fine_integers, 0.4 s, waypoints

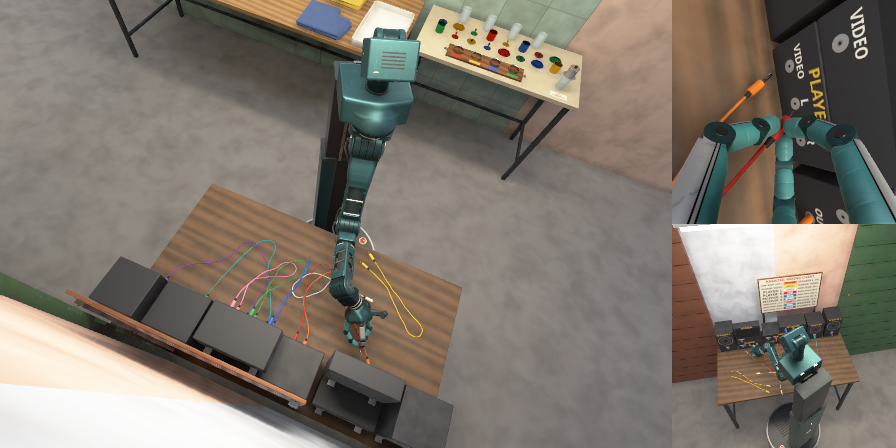R 614 5 98, 79 8 -61, 39 -83 39, 8, tips 0 -13 151, 7 4 150, -12 7 151. Base. Camera 807 -231 1374, -46 12 -88, 6 99 11
61384,471,9756,25421,8201,12790,752,0,-1336,15136,738,426,14974,-1239,715,15117,0,0,0

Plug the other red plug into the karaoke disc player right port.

63153,2634,6498,25426,8173,12792,0,0,-821,14942,432,273,14768,-586,264,14817,3,-1,-2
